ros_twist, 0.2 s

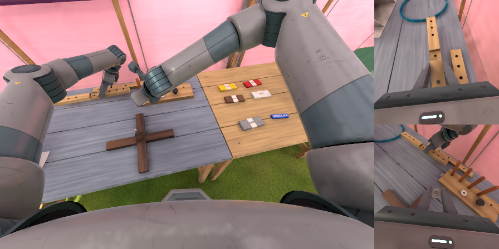R 567 193 147, 47 49 -74, 72 -69 0, 30. L 728 479 51, -15 64 -76, 97 23 0, 40. Base. Camera 128 -1 582, 56 -2 -83, -4 -100 0

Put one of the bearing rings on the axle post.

right_twist: {linear: {x: -0.141, y: 0.001, z: 0.036}, angular: {x: 0.00, y: -0.02, z: 0.34}}
right_gripper: {position: 0.000}
left_twist: {linear: {x: 0.000, y: 0.000, z: 0.000}, angular: {x: 0.00, y: 0.00, z: 0.00}}
left_gripper: {position: 0.030}
cmd_vel: {linear: {x: 0.000, y: 0.000}, angular: {z: 0.00}}
